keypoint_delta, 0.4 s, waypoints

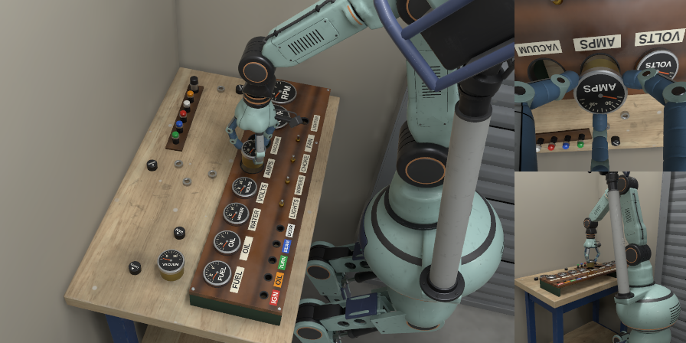R 43 965 910, 0 100 0, -74 0 -67, 51, tips 0 -33 146, 30 17 146, -29 16 146. Camera 1084, 4 75 66, 100 -5 0

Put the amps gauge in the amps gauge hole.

R500524500488501491510501510t500516495i479489492m521488491
